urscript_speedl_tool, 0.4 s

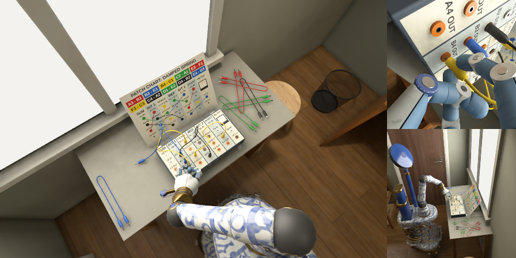R -5 922 191, 13 72 68, 12 -69 71, 19, tips 0 28 102, 11 8 147, -9 4 144. Base. Camera 995, 1 93 37, 100 -1 0

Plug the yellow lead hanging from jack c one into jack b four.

speedl(in_tool([0.000, -0.001, 0.000, 0.00, 0.00, 0.00]), a=5)
rq_move(205)
set_thumb([0.000, 0.000, 0.000])
set_index([0.061, 0.021, 0.030])
set_middle([-0.076, 0.020, 0.021])
set_base([0.000, 0.000, 0.000])
